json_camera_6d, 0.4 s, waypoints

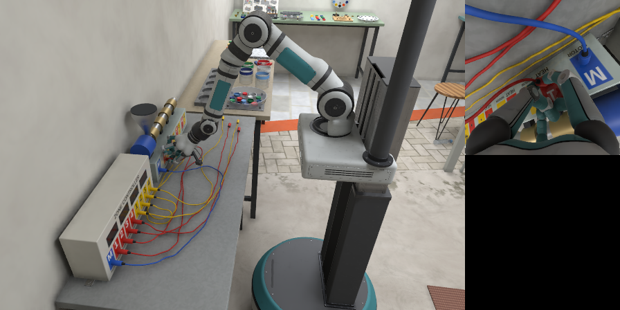R -265 13 1455, -70 54 48, -71 -63 -31, 38, tips 0 28 100, 13 -4 145, 16 22 107, -17 21 107, -12 -4 145. Base. Camera 872, 0 -83 -56
{"arm": {"position": [-0.265, 0.013, 1.455], "rotation": [-0.133, 0.554, -0.822, -0.707, -0.635, -0.313], "gripper": 0.038, "thumb": [0.000, 0.028, 0.100], "index": [0.013, -0.004, 0.145], "middle": [0.016, 0.022, 0.107], "ring": [-0.017, 0.021, 0.107], "little": [-0.012, -0.004, 0.145]}, "base": [0.000, 0.000, 0.000]}

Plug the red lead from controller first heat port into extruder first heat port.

{"arm": {"position": [-0.271, 0.012, 1.455], "rotation": [-0.132, 0.554, -0.822, -0.701, -0.638, -0.318], "gripper": 0.038, "thumb": [0.000, 0.028, 0.100], "index": [0.027, -0.009, 0.144], "middle": [0.016, 0.021, 0.108], "ring": [-0.016, 0.022, 0.108], "little": [-0.026, -0.009, 0.144]}, "base": [0.000, 0.000, 0.000]}
